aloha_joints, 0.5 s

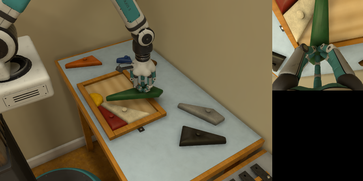R joints 7 38 115 0 27 -30, 526 -53 99, 0 0 -100, 92 40 0, 15, tips 0 -13 145, 12 -4 145, 9 13 145, -11 15 146, -15 -5 146. Torso joints 830. Base. Camera 113 -744 763, 37 67 -65, 87 -49 -2
[0.114, 0.657, 2.008, -0.005, 0.473, -0.517, 0.10, 0.000, -0.013, 0.145, 0.012, -0.004, 0.145, 0.009, 0.013, 0.145, -0.011, 0.015, 0.146, -0.015, -0.005, 0.146, 0.830, 0.000, 0.000, 0.000]

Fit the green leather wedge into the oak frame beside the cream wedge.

[0.171, 0.652, 2.102, -0.003, 0.388, -0.144, 0.00, 0.000, 0.009, 0.131, -0.015, 0.006, 0.123, -0.011, -0.011, 0.121, 0.009, -0.012, 0.123, 0.016, 0.005, 0.122, 0.830, 0.000, 0.000, 0.000]
